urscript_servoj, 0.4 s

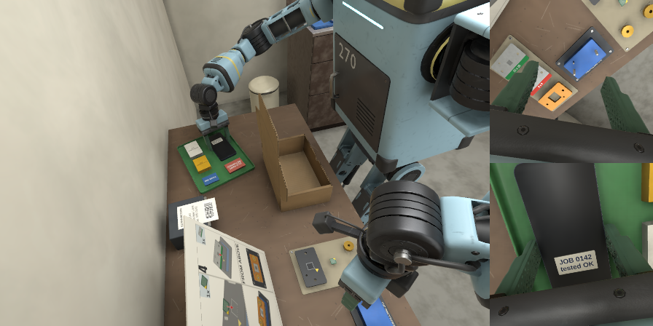R joints 64 36 -75 79 73 -75 -69, 476 -210 818, -6 17 -98, 95 32 0, 69. L joints 89 95 -85 129 87 -86 -26, 278 444 1024, 0 1 -100, -86 -51 0, 70. Torso joints 513. Base. Camera 449 552 1505, -5 -67 -74, -97 20 -11
servoj([1.1132, 0.6265, -1.3120, 1.3752, 1.2812, -1.3012, -1.2009]) # right
rq_move(94) # right
servoj([1.5514, 1.6635, -1.4881, 2.2482, 1.5223, -1.5027, -0.4518]) # left
rq_move(93) # left
set_torso([0.513])
set_base([0.000, 0.000, 0.0000])

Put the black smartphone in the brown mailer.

servoj([1.1336, 0.6557, -1.2957, 1.4304, 1.3017, -1.3429, -1.1810]) # right
rq_move(117) # right
servoj([1.5522, 1.6655, -1.4872, 2.2504, 1.5227, -1.5029, -0.4518]) # left
